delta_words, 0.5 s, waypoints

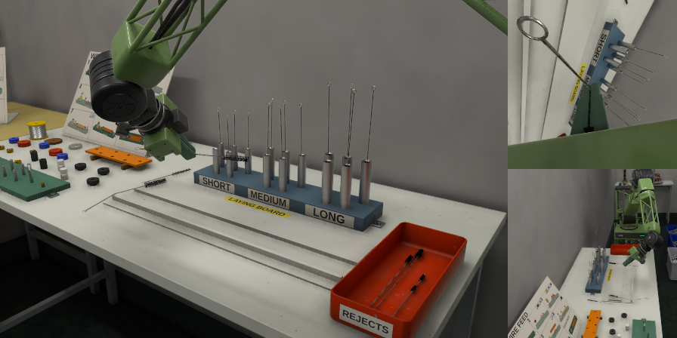R -126 297 921, 40 69 60, -14 -61 78, 0. Base. Camera 1206, 0 33 94, 100 1 0

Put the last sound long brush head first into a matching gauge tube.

R right 95 up 55 near 12 tipaway 18 cw 32 tipleft 26 close 1 B500500500
